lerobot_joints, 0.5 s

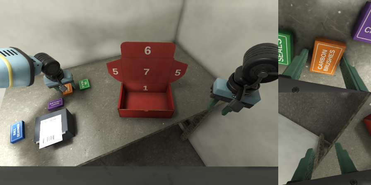R joints 137 60 -122 125 -86 74 -98, 403 -281 150, 0 1 -100, 36 93 1, 40. L joints 114 44 -122 73 87 -53 58, 612 393 17, 21 11 -97, -41 91 2, 62. Torso joints 441. Base. Head 0 52. Camera 170 0 546, 62 0 -79, 0 -100 0
{"right_j1.pos": 136.9, "right_j2.pos": 59.9, "right_j3.pos": -122.2, "right_j4.pos": 124.6, "right_j5.pos": -85.8, "right_j6.pos": 73.9, "right_j7.pos": -97.9, "right_grip.pos": 37, "left_j1.pos": 113.6, "left_j2.pos": 43.5, "left_j3.pos": -121.7, "left_j4.pos": 72.8, "left_j5.pos": 87.0, "left_j6.pos": -53.4, "left_j7.pos": 57.8, "left_grip.pos": 57, "t1.pos": 440.7, "forward.pos": 0.0, "left.pos": 0.0, "turn_left.pos": 0.0, "pan.pos": 0.1, "tilt.pos": 52.0}

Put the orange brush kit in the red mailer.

{"right_j1.pos": 136.9, "right_j2.pos": 59.9, "right_j3.pos": -122.2, "right_j4.pos": 124.6, "right_j5.pos": -85.8, "right_j6.pos": 73.9, "right_j7.pos": -97.9, "right_grip.pos": 37, "left_j1.pos": 113.6, "left_j2.pos": 43.5, "left_j3.pos": -121.7, "left_j4.pos": 72.7, "left_j5.pos": 87.0, "left_j6.pos": -53.4, "left_j7.pos": 57.8, "left_grip.pos": 51, "t1.pos": 440.7, "forward.pos": 0.0, "left.pos": 0.1, "turn_left.pos": 0.0, "pan.pos": 0.2, "tilt.pos": 51.8}
